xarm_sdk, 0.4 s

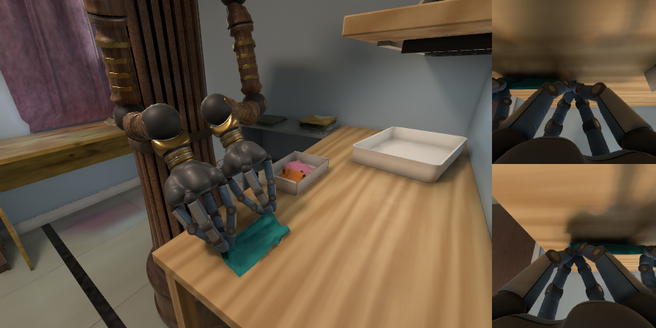R 530 -302 842, 57 0 -82, 58 71 41, 0, tips 0 -8 181, 13 -1 181, -1 12 181, -11 2 182. L 529 -144 846, 57 0 -82, -58 71 -40, 0, tips 0 8 179, 12 1 181, -1 -11 181, -10 0 183. Base. Camera 825 -540 1178, -62 68 -40, 75 66 -4
right.set_servo_cartesian([529.6, -301.7, 842.2, 153.7, 23.8, 129.2])
right.set_gripper_position(0)
right.move_thumb(0.0, -7.6, 181.0)
right.move_index(12.5, -1.0, 180.8)
right.move_middle(-0.9, 11.5, 180.6)
right.move_ring(-11.2, 1.7, 181.5)
left.set_servo_cartesian([529.3, -143.6, 845.8, -154.0, 24.0, -129.7])
left.set_gripper_position(0)
left.move_thumb(0.0, 8.4, 179.1)
left.move_index(12.1, 1.5, 180.9)
left.move_middle(-0.7, -10.8, 181.0)
left.move_ring(-9.9, -0.3, 183.2)
base.move(0.0, 0.0, 0.0)

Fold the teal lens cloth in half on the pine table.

right.set_servo_cartesian([515.0, -301.5, 835.3, 153.7, 23.8, 129.2])
right.move_thumb(0.0, 9.7, 170.9)
right.move_index(-10.5, 0.1, 166.7)
right.move_middle(0.0, -11.0, 167.2)
right.move_ring(13.0, 0.4, 166.0)
left.set_servo_cartesian([514.2, -143.2, 836.8, -154.1, 24.1, -129.7])
left.move_thumb(0.0, -5.0, 171.1)
left.move_index(-10.9, 0.4, 166.4)
left.move_middle(0.3, 12.5, 166.4)
left.move_ring(16.3, -0.1, 168.0)
base.move(0.2, -0.1, 0.0)
